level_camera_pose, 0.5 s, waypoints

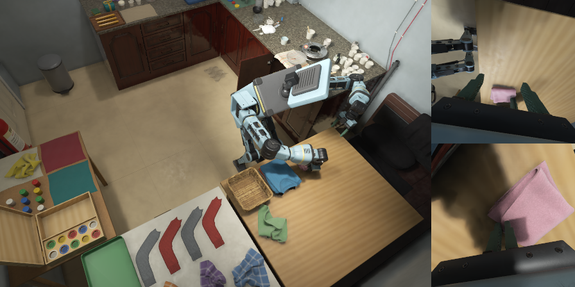R 657 1578 894, 0 99 16, 0 -16 99, 9. L 848 1453 1112, -30 94 -15, 45 0 -89, 79. Base. Camera 2361, 2 83 56, 100 -3 0
R664895473500599516500484599009 L712863528470594485545500411079 B500500500

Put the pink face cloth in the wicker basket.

R664895475500599515500485599005
